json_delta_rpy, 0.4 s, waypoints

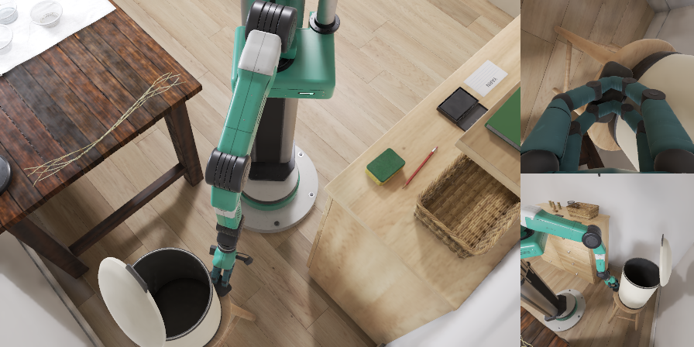R 574 -137 481, 48 -14 -86, 84 -22 50, 0, tips 18 -1 144, 18 8 147, -18 8 147, -18 0 142. Camera 955 10 2080, -44 -2 -90, -4 100 0

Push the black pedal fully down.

{"arm": {"position": {"x": -0.5, "y": 10.0, "z": 60.0}, "rotation": {"roll": 0.6, "pitch": 0.2, "yaw": 0.1}, "grip": 0.14, "thumb": {"thumb_x": 0.0, "thumb_y": -24.3, "thumb_z": 2.6}, "index": {"index_x": 0.0, "index_y": 15.0, "index_z": -1.5}, "middle": {"middle_x": 0.0, "middle_y": 14.6, "middle_z": -1.5}, "ring": {"ring_x": 0.0, "ring_y": -23.7, "ring_z": 3.1}}}
